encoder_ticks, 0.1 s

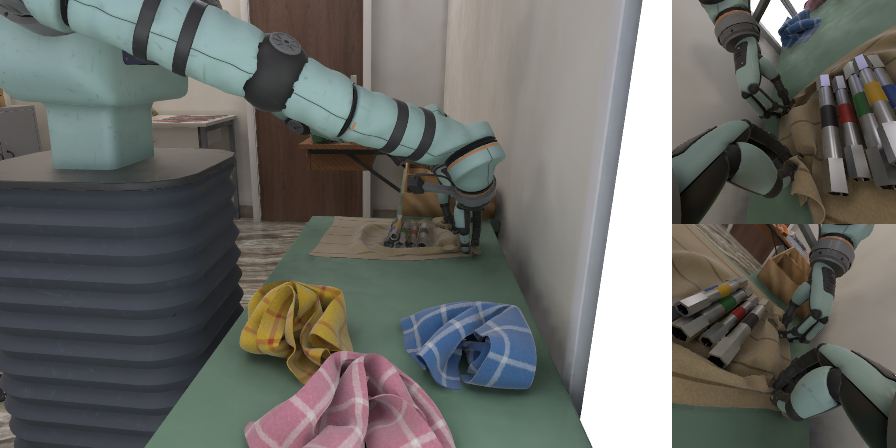R joints 69 1 -49 16 108 -59 -52, 577 31 10, 0 1 -100, 27 96 1, 0, tips 14 37 101, 17 49 103, 3 51 103. L joints 41 24 -25 64 81 -71 -23, 563 143 11, 1 -1 -100, -53 85 -2, 0, tips 14 -38 101, 18 -49 103, 4 -49 103. Torso joints 311. Base. Camera 482 -786 297, -14 95 -29, 99 14 -1
2837,2060,1485,2230,3272,1376,1458,0,14,37,101,17,49,103,3,51,103,2514,2319,1761,2777,2965,1236,1785,0,14,-38,101,18,-49,103,4,-49,103,311,0,0,2048

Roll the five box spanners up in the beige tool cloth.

2839,2053,1488,2213,3275,1377,1446,0,14,35,102,17,48,104,3,51,104,2515,2318,1760,2772,2964,1238,1782,0,14,-38,102,18,-46,103,4,-50,104,311,0,0,2048
